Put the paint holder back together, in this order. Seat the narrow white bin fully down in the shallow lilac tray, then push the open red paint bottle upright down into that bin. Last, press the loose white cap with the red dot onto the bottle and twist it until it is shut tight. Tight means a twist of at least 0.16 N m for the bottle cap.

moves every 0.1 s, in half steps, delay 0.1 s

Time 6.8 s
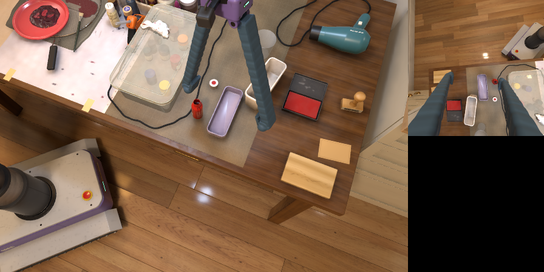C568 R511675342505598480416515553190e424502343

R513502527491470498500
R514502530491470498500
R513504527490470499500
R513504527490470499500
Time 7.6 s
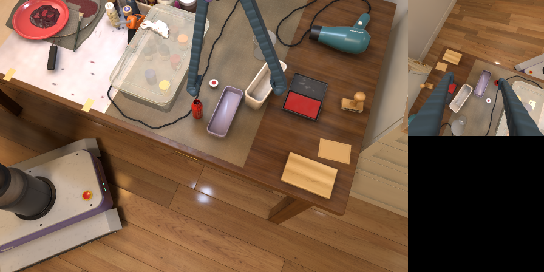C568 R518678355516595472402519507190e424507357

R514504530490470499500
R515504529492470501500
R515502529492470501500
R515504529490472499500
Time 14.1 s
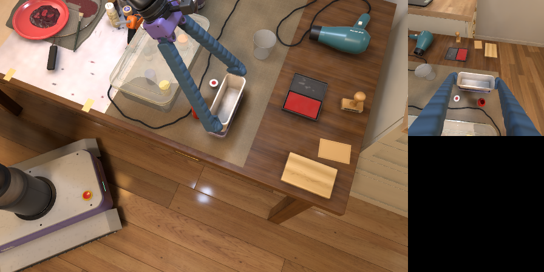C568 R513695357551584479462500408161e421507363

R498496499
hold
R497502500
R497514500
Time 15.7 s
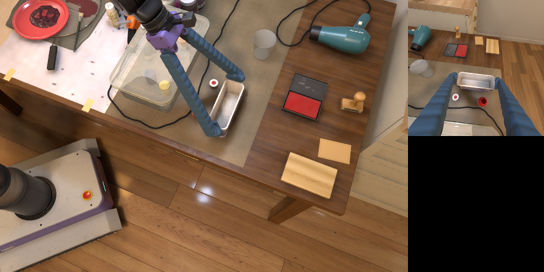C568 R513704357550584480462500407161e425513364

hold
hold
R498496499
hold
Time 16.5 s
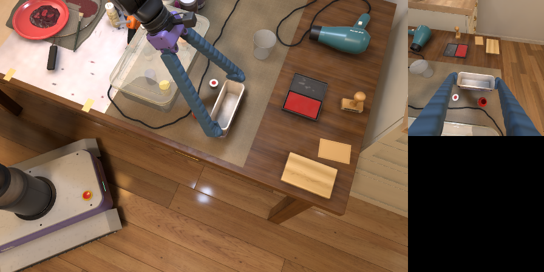C568 R513704357550584480462500407161e425513364

hold
R497496500
hold
R494474500501500498500
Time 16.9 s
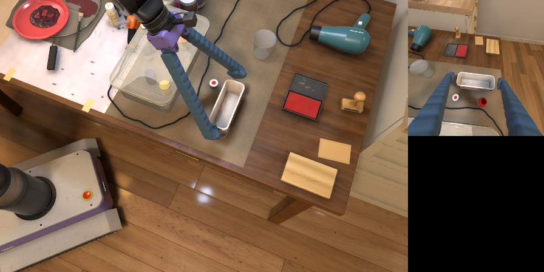C568 R513704357550584480462500407184e425513364

R489446501501500498464
R465428504500504500500
R437428509498508499460
R423440513498508499460
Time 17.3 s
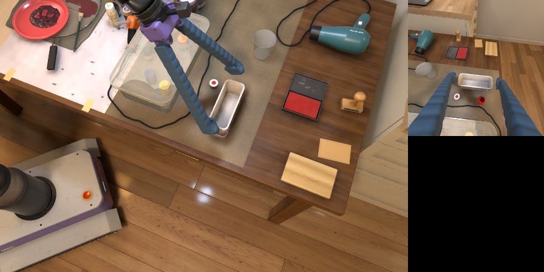C568 R510694357550584480462501408161e420505363

R417456510498510499460
R420470507498510499460
R428478507496508499460
R448494502497506500468
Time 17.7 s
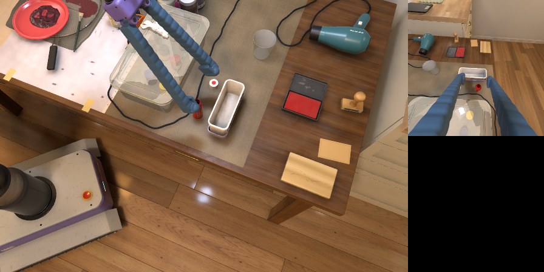C568 R493684360551583477456502410086e409494369

R470510498497504500500
R492520491
R508524491
R508516494
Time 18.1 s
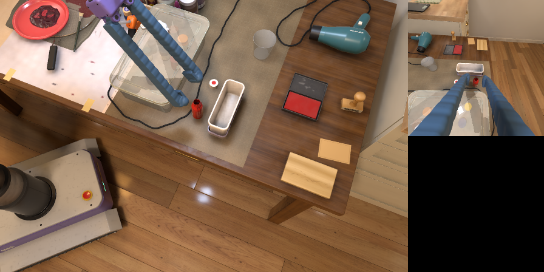C568 R486686359551582474453501411054e407495373

hold
hold
hold
R509512492500502500497
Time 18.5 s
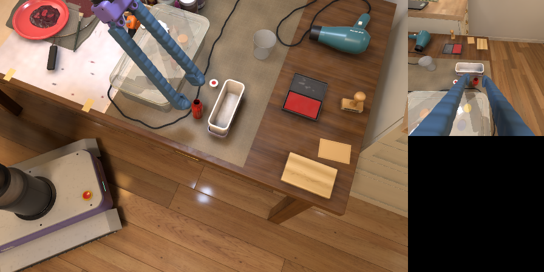C568 R487688359551582473453500412054e409497373

R519528487500502500490
R522532487
R516526490500500500496
R511518494
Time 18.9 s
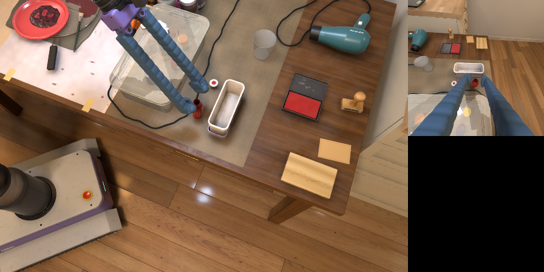C568 R490694357550582473452500412044e413502372

R508514494501498498500
R504506495
hold
hold
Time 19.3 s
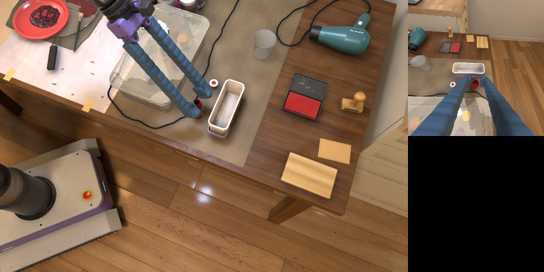C568 R493697356550582473453500412040e416505372

R498496499500500500472
hold
hold
hold
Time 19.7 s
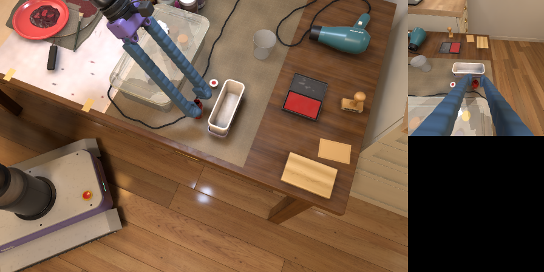C568 R493697356551582473453500412024e416505372

hold
hold
hold
hold
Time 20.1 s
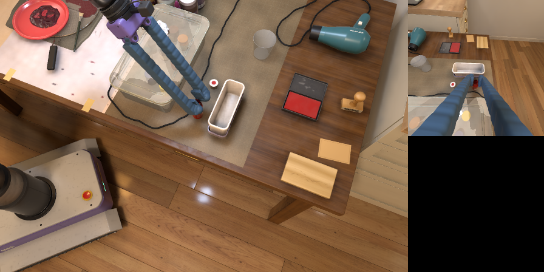C568 R493697356551582473453500412018e416505372

R500470500
R500440500
R507412498
R521402497499502502500
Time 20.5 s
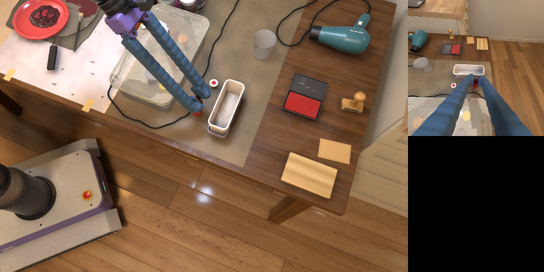C568 R493691356551582474453501412018e413500370

R550422501
R574450500498504499500
R577478500
R564494500500500497500
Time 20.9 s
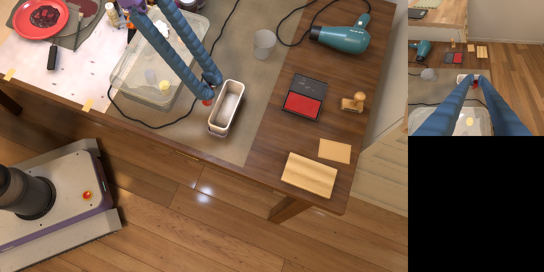C568 R503675356549583473451500413018e408491364

R541502498
R523508498
R508508499
R500500500501500498500
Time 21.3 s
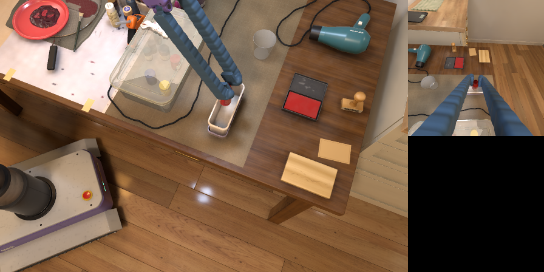C568 R513676356549582472451500413018e412495363

hold
hold
R497512500497500500500
R497528500496500499500
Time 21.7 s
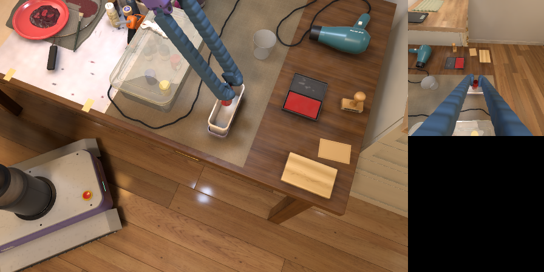C568 R514677356550582473451501413018e412496363

R499540502
R496546502
R497546500
R500542500
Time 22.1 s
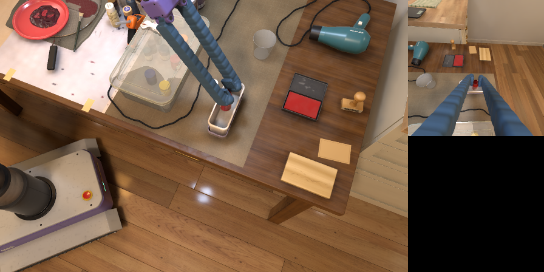C568 R513686356550581471451499413018e417503367

R500532500
R498526499
R498518499
R498512499
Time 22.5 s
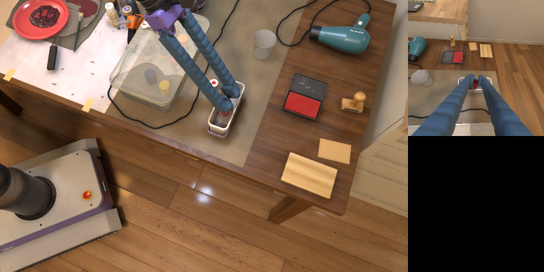C568 R513694356550581471451499413018e421509369

R497504500
hold
hold
hold
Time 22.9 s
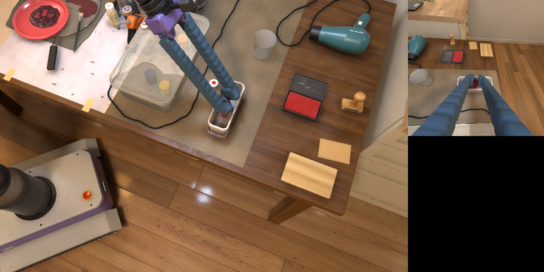C568 R513696356551581471451499413018e422511369

R498496499
hold
hold
hold
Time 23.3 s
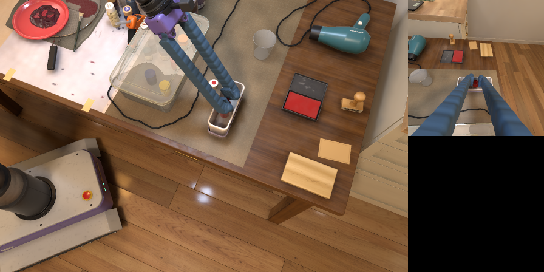C568 R513696356550582471451499413018e422510369

R500496500500500500524
hold
hold
hold
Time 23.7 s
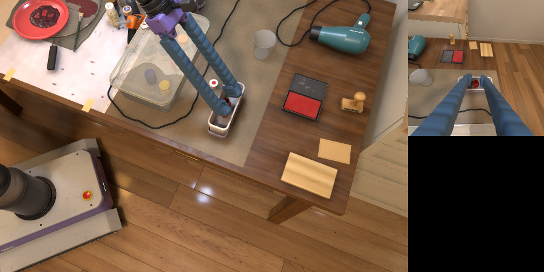C568 R514696356550582471451499413042e422510369

R494486500
R493462502
R491446508496500502500
R486452517492498509500
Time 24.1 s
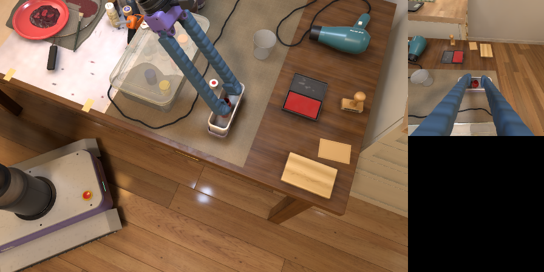C568 R513693357550582471451499413042e420508368

R485472527490498515503
R485494532491500519500
R486508535494500522500
R486514535499500523500
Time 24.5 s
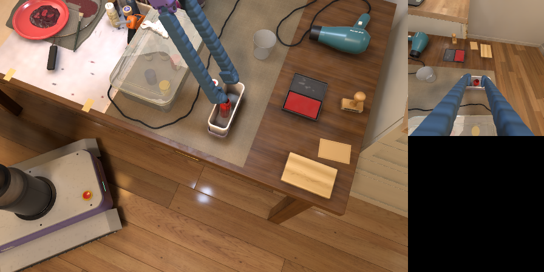C568 R510687362543584467453489412045e416505372

R484518534503500524503
R486516535509498526500
R486516535516498527500
R486518535522498527500
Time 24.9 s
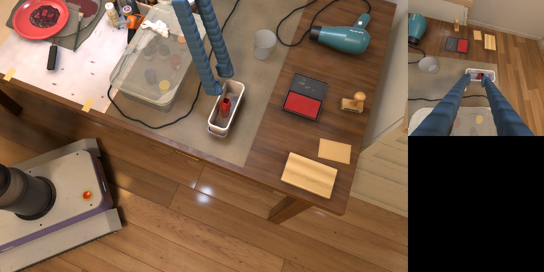C568 R508690369529590467455482412048e419510373

R486518535527498526503
R486518535530496523500
R487520531531496522500
R489530525528496516500
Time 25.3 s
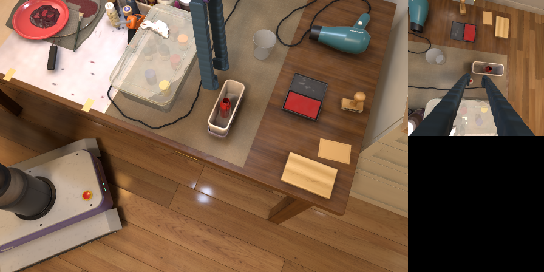C568 R505695378509598484460489409051e425514366

R494540516522498511500
R496540507513498506500
R496530502
R496516499
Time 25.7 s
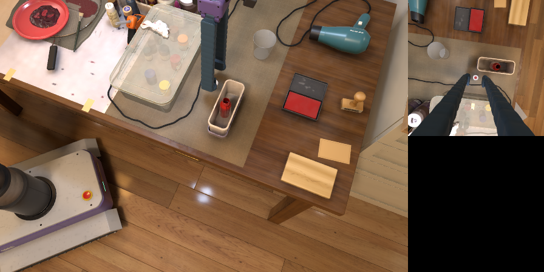C568 R503703382499600498463498407051e432521359

hold
hold
hold
R503518500501502498500
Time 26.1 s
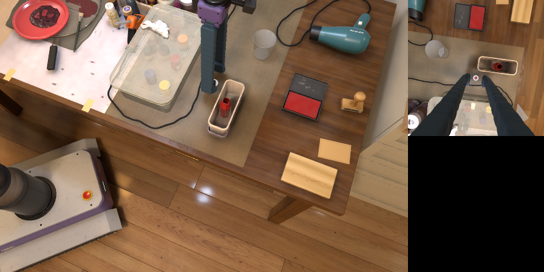C568 R503706383499600500463499407051e433523359

R506538500503502497497
R504540498
R498526499
R498510499
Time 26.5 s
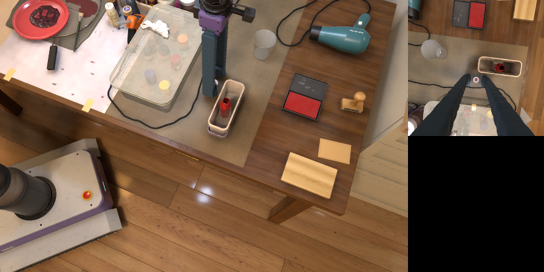C568 R504713383500600501462501407048e435527359

hold
hold
R497496500500500500460
R497496500500500500460
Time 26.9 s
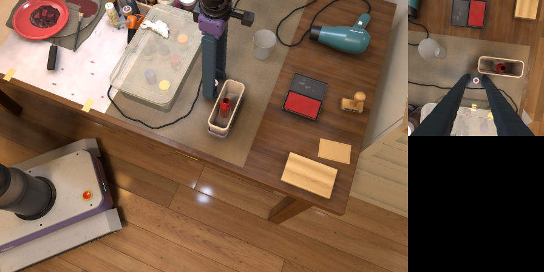C568 R504715383500600501462501407048e435528359

R498496499500500500460
hold
hold
hold
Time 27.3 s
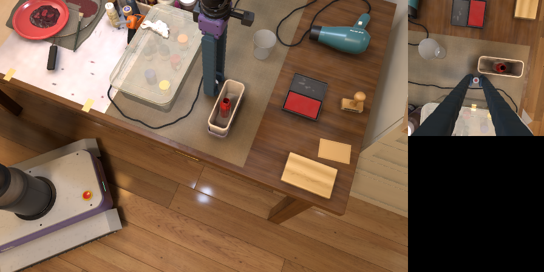C568 R504715383500600501462501407026e435528359

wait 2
R500472500
R498444499
R497416497
R498406490500498497500
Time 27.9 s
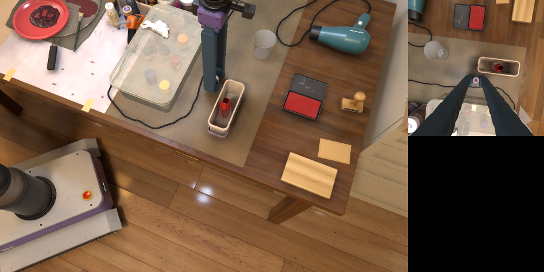C568 R504707382501600501462501407026e433524358

R505408467501492490500
R510422440504484483500
R514450422504480477500
R515476418501480474500
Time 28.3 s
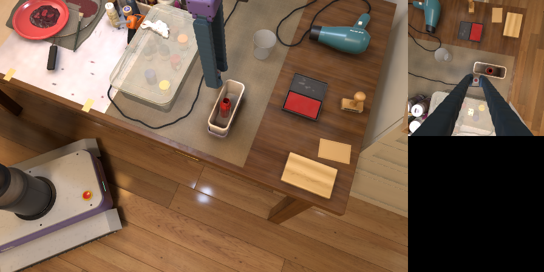C568 R506689373512599504471507405026e425506352

R513492430498482475500
R510496443496486478500
R506502460496490486500
R504506480497494492500
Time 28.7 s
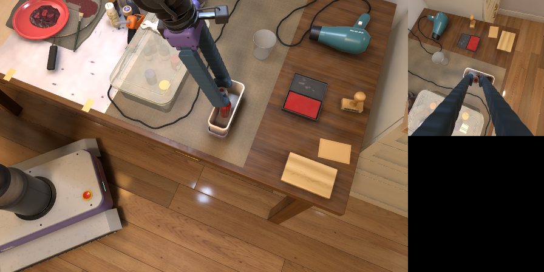C568 R509688360527596506484511402026e421497341

R504504490
hold
R497496497
hold
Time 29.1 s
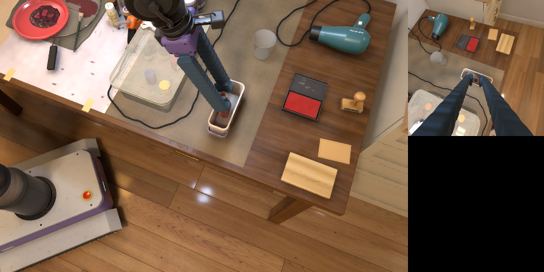C568 R510689357530595506487510401026e421497340

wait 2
R498498499
R500504500
R500508500501500498500
R498510499
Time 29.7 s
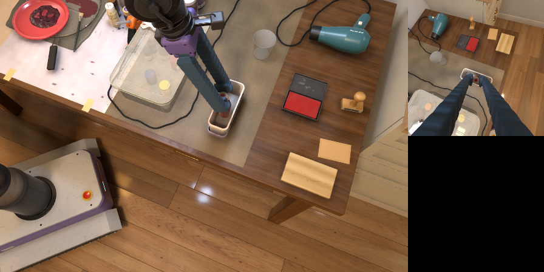C568 R510690357530595506486510401026e421498340

R498508499
R497506500
R500502500
R502500501
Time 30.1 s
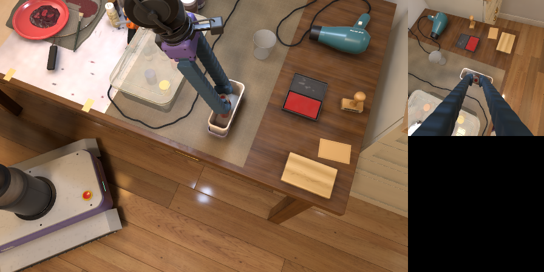C568 R510693357531595506487511402026e423499340

R503498500
R504496501
R506496500
R504496501499500507500
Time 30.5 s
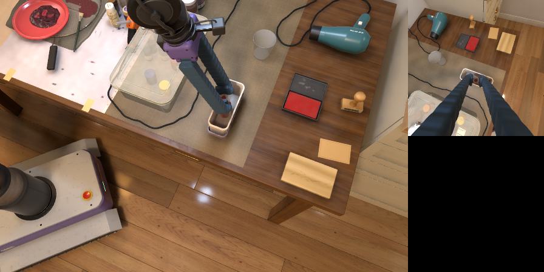C568 R511693357531595506487511401026e423500340

R504498501496496517500
R506498500493494526500
R504500498495494527500
R503500500496496526500
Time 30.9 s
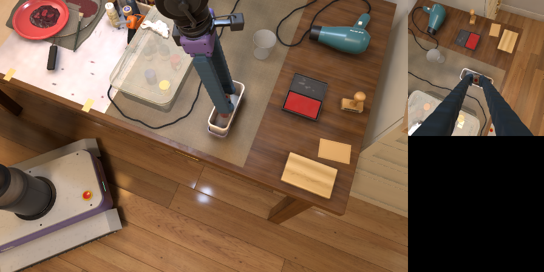C568 R512693357519598504488506401026e426504341

R500500500495496524500
R498502499496496517500
R497504497
R496504499
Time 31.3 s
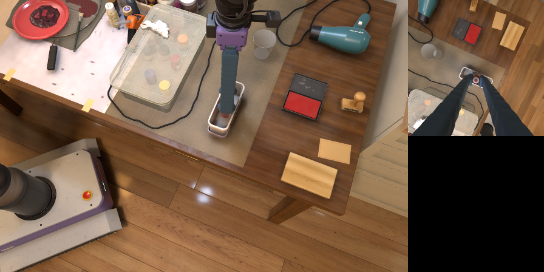C568 R513694358500600500491500400026e433516342

R496502499
hold
hold
hold
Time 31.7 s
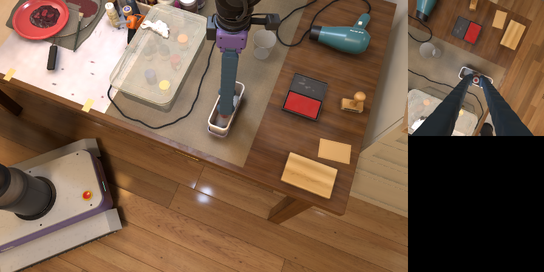C568 R512696357501600501491501400026e433516342

hold
R497498500500506500500
R497500500500534500500
R497504500500564500500
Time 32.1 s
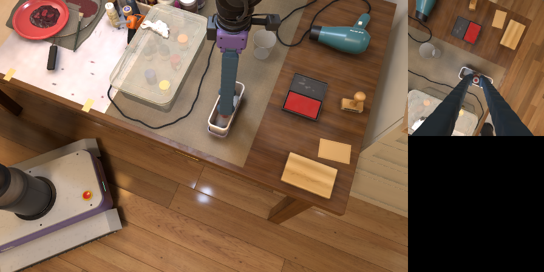C568 R512696357501600501489501401026e433516342

R498506499502576501500
R498506499502580501500
R497506500500580500500
R497506500500580500500
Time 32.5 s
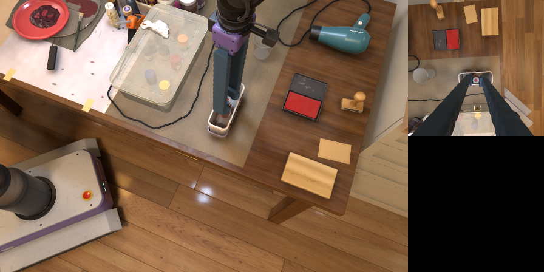C568 R512696357500600501446501416026e434517342

R497506500500580500500
R497506500500582500500
R497506500500582500500
R497506500500580500500
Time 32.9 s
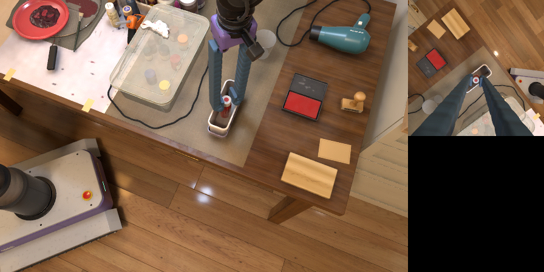C568 R512696357500600500408500462026e434517342

R498506499503580500500
R498506499503580500500
R497506500500580500500
R499506502500582500500
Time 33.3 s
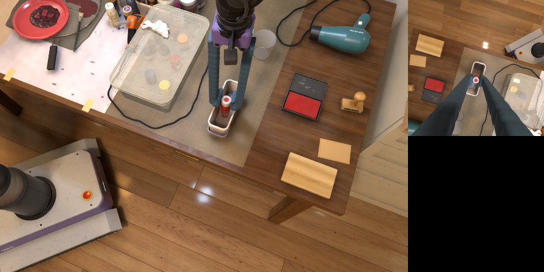C568 R512696357500600501404500529026e434517342

R499506502500582500500
R498506499503580500500
R498506499503580500500
R498506499500580500500
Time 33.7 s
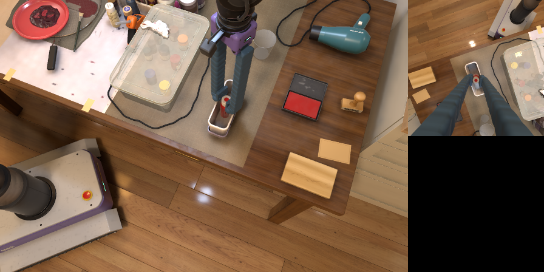C568 R512696357500600500439500579026e434517342

R497506500500580500500
R497506500500582500500
R498506499500582500500
R498506499500580500500
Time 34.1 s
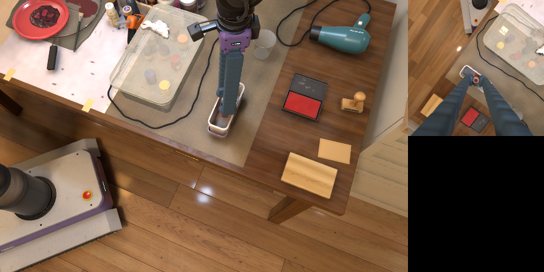C568 R512696357500600500495500600026e434517342

R498506499501580498500
R498506499501580498500
R498506499500580500500
R498506499500582500500
